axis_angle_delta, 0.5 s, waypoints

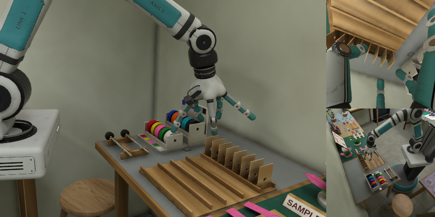R 618 42 152, 24 12 -96, 17 97 16, 77, tips 0 -54 147, 112 -36 129, 26 35 147, -25 34 147, -113 -36 129. Base. Camera 300 -808 448, 19 94 -28, 98 -18 4

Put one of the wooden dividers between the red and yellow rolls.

position: 2.7 -3.4 -0.2; rotation: -0.13 -0.22 0.97 7.4; gripper: 3.7; thumb: 0.0 2.1 0.0; index: 0.0 0.0 0.0; middle: -1.3 -1.8 0.0; ring: 1.3 -1.8 0.0; little: 0.0 0.0 0.0
base: 0.0 0.0 0.0
